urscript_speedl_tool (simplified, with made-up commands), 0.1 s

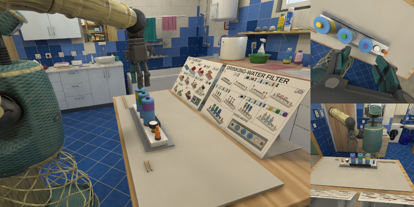R -73 180 710, 1 100 1, 41 0 -91, 70. Base. Camera 431, -2 37 93, 100 5 0

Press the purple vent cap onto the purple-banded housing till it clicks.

speedl(in_tool([-0.076, -0.048, -0.126, 0.00, 0.00, 0.00]), a=5)
rq_move(95)
set_base([0.000, 0.000, 0.00])
